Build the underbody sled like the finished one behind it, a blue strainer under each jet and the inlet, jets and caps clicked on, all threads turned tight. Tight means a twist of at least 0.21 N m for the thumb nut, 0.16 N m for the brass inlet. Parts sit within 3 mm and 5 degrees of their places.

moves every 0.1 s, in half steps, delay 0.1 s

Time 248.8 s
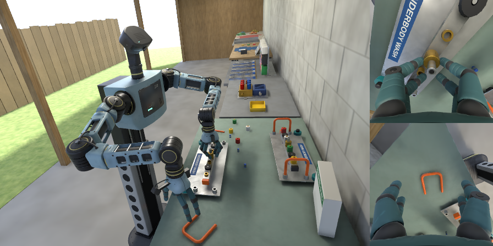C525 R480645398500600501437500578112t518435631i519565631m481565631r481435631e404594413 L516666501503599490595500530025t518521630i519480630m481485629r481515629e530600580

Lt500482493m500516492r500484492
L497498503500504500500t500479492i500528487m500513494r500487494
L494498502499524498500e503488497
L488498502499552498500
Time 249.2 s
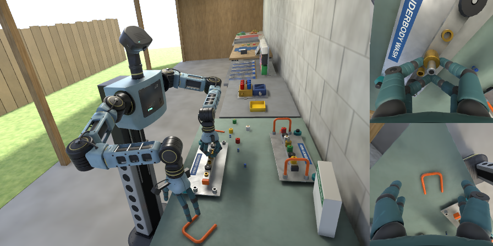C525 R480645398500600501437500578112t518435631i519565631m481565631r481435631e404594413 L516667501503599490596500529023t518520630i519481630m481495625r481506625e530600580

L484498503500588500500
L481498505500614500500
L479498506500630500500
L480498511500634500500
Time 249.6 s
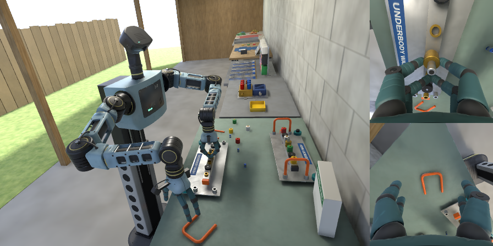C525 R480645398500600501437500578112t518435631i519565631m481565631r481435631e404594413 L514667501497599490597500477023t518520630i519481630m481495626r481506626e530598580

L481498515500636500500
L484498518500636500500
L488498520499636498500
L492498522499636498500
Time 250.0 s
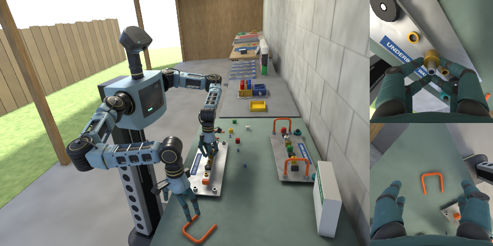C525 R480645398500600501437500578112t518435631i519565631m481565631r481435631e404594413 L511667503491599495550500414023t518520630i519481630m481495626r481506626e531596579

L495498522500636500500
L501498523500638500500
L504498520500638500500
L506498521500638500500e501482489
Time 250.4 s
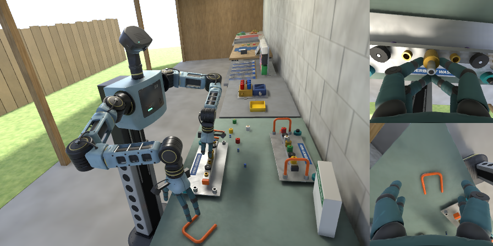C525 R480645398500600501437500578112t518435631i519565631m481565631r481435631e404594413 L510667506490599503472500404023t518519630i519480630m481495626r481506626e531594578

L510498518500636500500e501482489
L513498515500636500500t500481493i500530486e501480489
L517500512500636500500
L518498509498636501500
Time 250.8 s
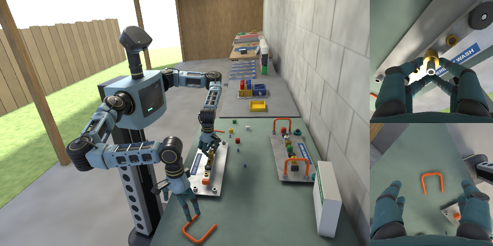C525 R480645398500600501437500578112t518435631i519565631m481565631r481435631e404594413 L513667509495599510411500455023t519519630i519480630m481495626r481506626e531592576

L518498503498636501500
L517498499500638500500
L516500495499638498500
L515498493499638498500
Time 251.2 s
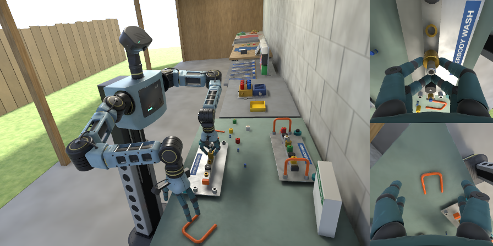C525 R480645398500600500437500578112t518435631i519565631m481565631r481435631e404594413 L516667509503599510406500534023t519519630i519480631m481495626r481506626e531589575

L511498488500636500500
L510498487500634500500
L506498488500616500500
L501498489498592501500t500486495i500523490m500510495r500490495
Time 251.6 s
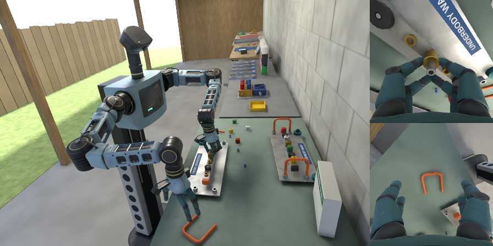C525 R480645398500600501437500578112t518435631i519565631m481565631r481435631e404594413 L519667507510599504460500592023t518519630i519480630m481495626r481506626e531587575

L499498493500556500500t500495499i500508498m500503499r500497499
L499498498500528500500t500501500i500499500m500499500r500501500
Lt500503500i500497500m500497500r500503500
L497500503498498501500t500504500i500495500m500495500r500505500
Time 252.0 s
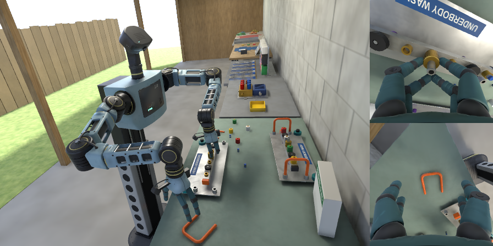C525 R480645398500600500437500578112t518435631i519565631m481565631r481435631e404594413 L519667505511599501492500600027t518521631i519478631m481493626r481507626e531586575

L498498507498474501500t500507500i500492500m500486503r500514503
L498498510500448500500i500495500m500484504r500515504
L494498515500412500500t500502500i500498500m500486503r500513503
L491498518500386500500m500491502r500509502e499506496
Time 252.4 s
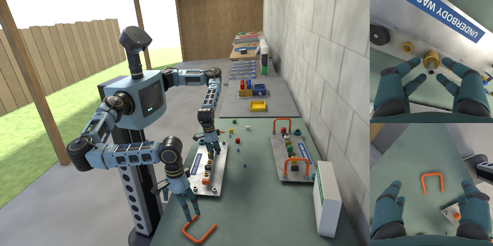C525 R480645398500600501437500578112t518435631i519565631m481565631r481435631e404594413 L519667506510599503474500597040t518528631i519472631m481480629r481520629e531586575

L488498517500370500500
L487498516500366500500m500497501
L482500512500364500500
L480500511500364500500
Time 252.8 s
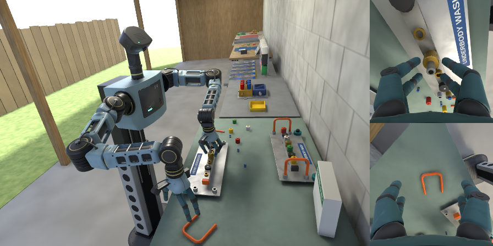C525 R480645398500600501437500578112t518435631i519565631m481565631r481435631e404594413 L517666509505599509415500552039t518527631i519472631m481474631r481526631e531587575

L479500506500364500500
L481500502500364500500
L480500498500364500500
L481498492500364500500
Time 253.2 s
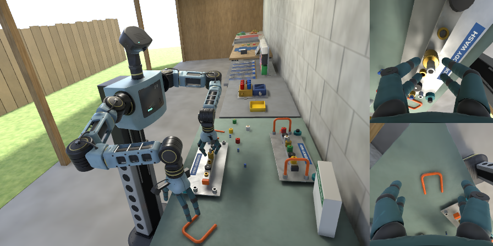C525 R480645398500600501437500578112t518435631i519565631m481565631r481435631e404594413 L513667509497599510404500474039t518527631i519472631m481473631r481527631e531591576

L484498490500364500500e498510501
L486498489500364500500
L490500488500364500500
L492500484500364500500
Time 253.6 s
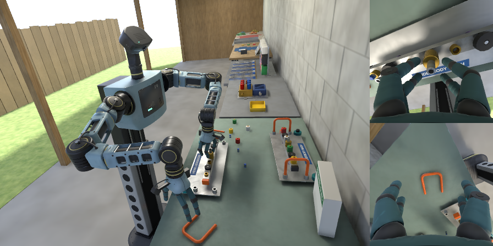C525 R480645398500600501437500578112t518435631i519565631m481565631r481435631e404594413 L511666507491599505453500412039t518527631i519472631m481473631r481527631e531593577

L496500483498364501500
L502498483498364501500
L506498485500364500500
L510498487500364500500
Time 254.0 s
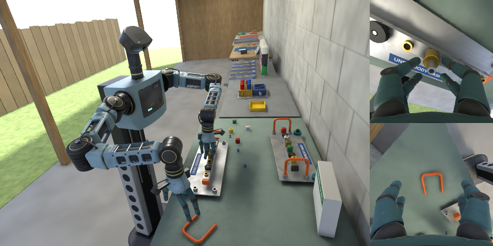C525 R480645398500600501437500578112t518435631i519565631m481565631r481435631e404594413 L510666504490599496532500405039t518527631i519472631m481473631r481527631e531595579

L511500488500364500500
L515500490500364500500e498506501
L515500493500364500500
L517500496500366500500
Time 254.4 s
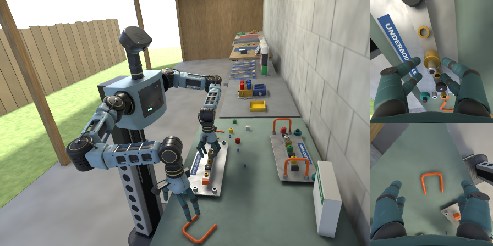C525 R480645398500600501437500578112t518435631i519565631m481565631r481435631e404594413 L513666501496599491591500458039t518527631i519472631m481473631r481527631e531597580

L514498501498384501500
L513498503498408501500t500495500i500506500m500506500r500495500
L507498505500442500500t500489500i500512500m500512500r500489500
Lt500489500i500512500m500512500r500489500
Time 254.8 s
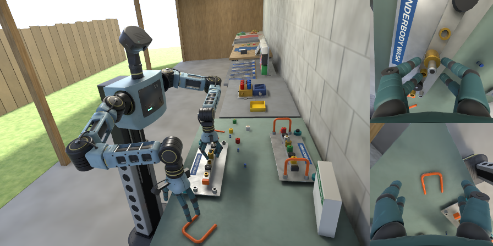C525 R480645398500600501437500578112t518435631i519565631m481565631r481435631e404594413 L516666501502599490597500523033t518524631i519475631m481476631r481524631e530599580

L500500503t500500499i500501500m500502500r500499500
Lt500493497i500511496m500509496r500492497
Lt500485494i500522490m500519490r500482491
Lt500481492i500527487m500523487r500476488
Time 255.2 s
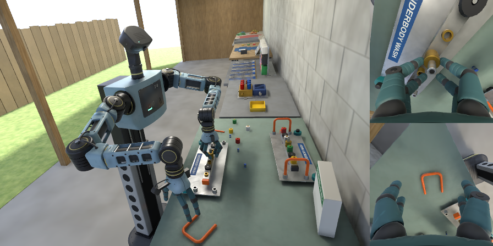C525 R480645398500600501437500578112t518435631i519565631m481565631r481435631e404593413 L516667501503599490595500530025t518521631i519480631m481486629r481515629e530599580

Li500525488m500516491r500484491
L497498503500504500500t500477491i500531484m500516491r500483491
L494498502500524500500t500476490i500533482m500518490r500481490
L491500502500550500500i500534482
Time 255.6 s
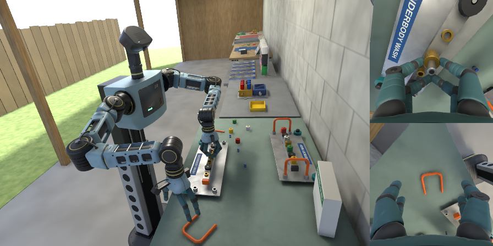C525 R480645398500600501437500578112t518435631i519565631m481565631r481435631e404593413 L516667501503599490596500528023t518520630i519481630m481495625r481506625e530599580

L484500503499586498500r500481489
L481500505499612498500
L481500508498628501500
L480500511500634500500e503484495
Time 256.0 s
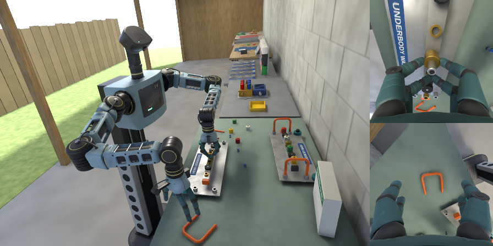C525 R480645398500600501437500578112t518435631i519565631m481565631r481435631e404593413 L514667501498599490597499477023t518520630i519481630m481495626r481506626e530598580

L483500514500636500500e504482492
L485500517500636500500
L488500520500636500500
L491500520500636500500
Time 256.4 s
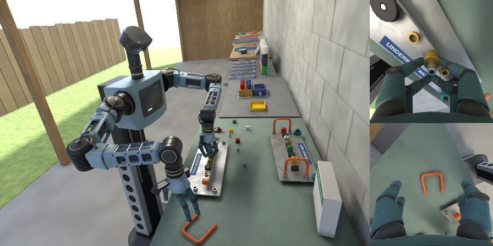C525 R480645398500600500437500578112t518435631i519565631m481565631r481435631e404594413 L511667503491599495551500414023t518520630i519481630m481495626r481506626e531595579

L495500522498636501500
L499500521500636500500
L504500520500636500500
L506500521500636500500
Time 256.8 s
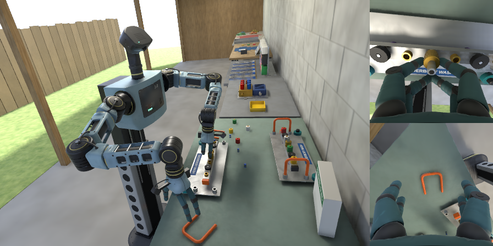C525 R480645398500600500437500578112t518435631i519565631m481565631r481435631e404594413 L510667506490599503472500404023t518520630i519481630m481495626r481506626e531594578

L510498518500636500500
L513498515500636500500
L514500511500636500500
L518500509500636500500e501482492
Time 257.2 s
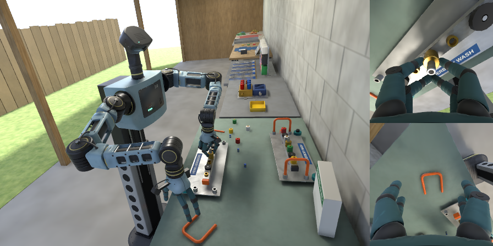C525 R480645398500600501437500578112t518435631i519565631m481565631r481435631e404594413 L513667509495599509411500454023t518519630i519480631m481495626r481506626e531592576

L518500503500636500500e501480492
L518498500500632500500i500535480m500519488e501478492
L514498499500616500500
L510498497500592500500
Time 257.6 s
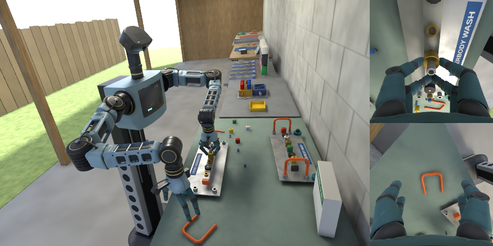C525 R480645398500600500437500578112t518435631i519565631m481565631r481435631e404594413 L516667509503599510405500531022t519519630i519480631m481495626r481506626e531589575

L506498498500558500500
hold
hold
hold
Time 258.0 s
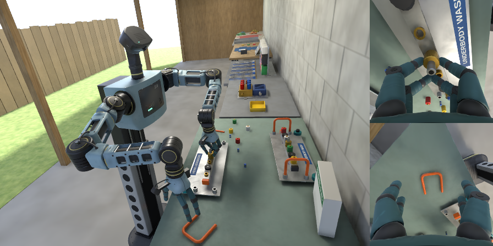C525 R480645398500600501437500578112t518435631i519565631m481565631r481435631e404594413 L517667509506599509420500560023t519519630i519480631m481495626r481506626e531587574

hold
L500498503498514501500
L501498502498524501500
L501498502499522498500
L498498501499514498500
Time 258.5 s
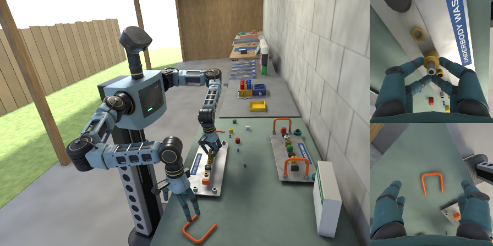C525 R480645398500600501437500578112t518435631i519565631m481565631r481435631e404594413 L518667508506599508425500566023t519519630i519480631m481495626r481506626e531587575

hold
hold
hold
Lt500483494i500528487m500514492r500485492
Lt500494499i500510497m500505498r500495498
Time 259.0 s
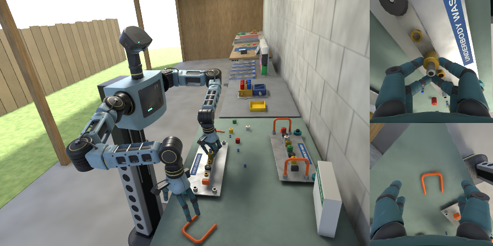C525 R480645398500600501437500578112t518435631i519565631m481565631r481435631e404594413 L518667508507599508427500568022t519519630i519480631m481495626r481506626e531587574

Lt500501500i500499500m500499500r500501500
Lt500503500i500497500m500497500r500503500
Lt500505500i500496500m500495500r500504500
L500496503t499509500i500494499m500485502r500514502
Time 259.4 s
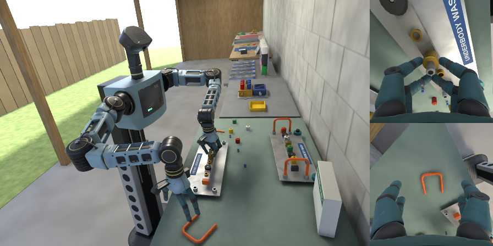C525 R480645398500600500437500578112t518435631i519565631m481565631r481435631e404594413 L518667508507599507427500569029t519521630i519476631m481493626r481508627e531587575

L500482503t499506501m500484504r500516504
L501464507500498500500t500501501i500499500m500487504
L510442531498492501500m500492502r500508502
L521432560498482501500m500495501
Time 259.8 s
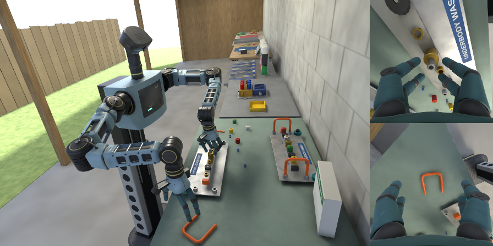C525 R480645398500600501437500577112t518435631i519565631m481565631r481435631e404594413 L518663509507599507427500568039t519527631i519472631m481477630r481523630e531586575

L540452599496470501500
L549484630496462501500
L557510649496456501500
L560520655496454501500
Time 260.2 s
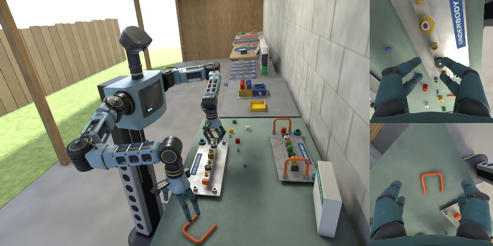C525 R480645398500600501437500578112t518435631i519565631m481565631r481435631e404594413 L525656525506600505416502555037t519526631i519473631m481474631r481526631e532581592

L560524655496454501500
L558524654496454501500
L558524654496452501500
L558524654497452503500
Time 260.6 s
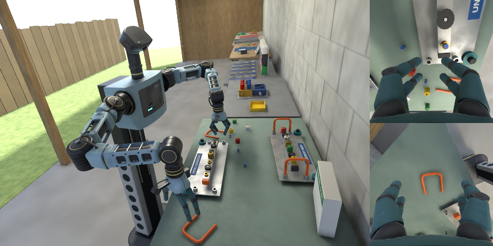C525 R480645398500600501437500578112t518435631i519565631m481565631r481435631e404594413 L536660551504600503405503530037t519526631i519473631m481474631r481526631e524583619

L560526655497452503500
L560524655498454501500
L560524652498454501500
L555522646498456501500
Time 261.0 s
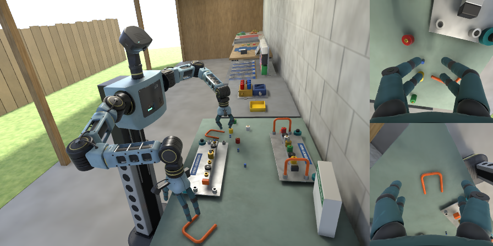C525 R480645398500600501437500578112t518435631i519565631m481565631r481435631e405594413 L546664577501600501400501502037t519526631i519473631m481474631r481526631e510585638

L548522629498462501500
L538520603498470501500
L524522568500480500500
L513524535
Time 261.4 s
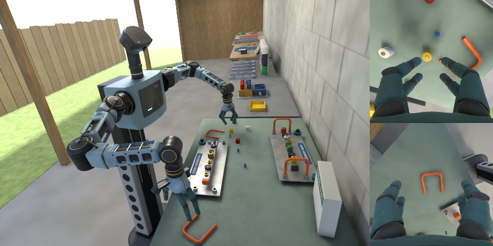C525 R480645398500600500437500578112t518435631i519565631m481565631r481435631e405594413 L555668598500600499402500481036t519526631i519473631m481474631r481526631e501585645

L503520513
L500512503
hold
hold
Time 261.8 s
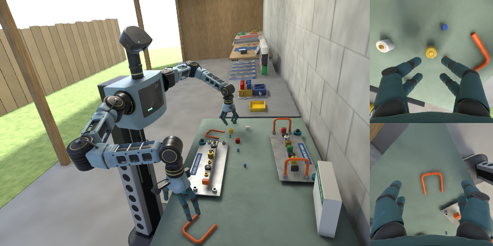C525 R480645398500600500437500578112t518435631i519565631m481565631r481435631e405594413 L556671601500600500402500478036t519526631i519473631m481474631r481526631e501585645

hold
hold
L497500500
hold
L496500498
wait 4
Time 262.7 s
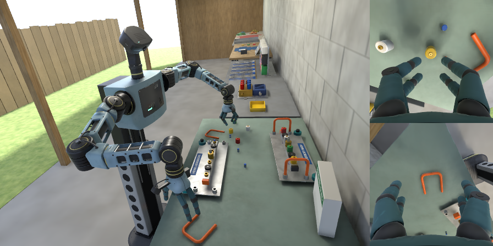C525 R480645398500600500437500578112t518435631i519565631m481565631r481435631e405594413 L556671600500600500402500478036t519526631i519473631m481474631r481526631e501585645

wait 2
L500514500
L503528500
L503544500
L501550502
L500546500
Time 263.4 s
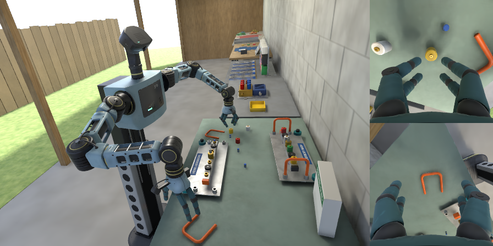C525 R480645398500600500437500578112t518435631i519565631m481565631r481435631e405594413 L556676600500600500402500478036t519526631i519473631m481474631r481526631e503586644

L498536501t500494500i500506500m500505501r500495501
L497520500t500488500i500512500m500511501r500489501
L497508500t500488500i500512500m500511500r500488500e509498495
Lt500498499i500504499m500504499r500496499e507494496
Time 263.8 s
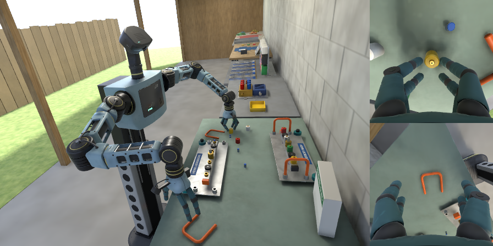C525 R480645398500600500437500578112t518435631i519565631m481565631r481435631e405594413 L556683600500600500402500478026t519521631i519478631m481478631r481522632e505587642

Lt500491495i500517493m500513494r500487494
Lt500482491i500530485m500523487r500477487
Lt500478490i500534482m500527485r500473484
L498500501i500533482m500517489r500482489
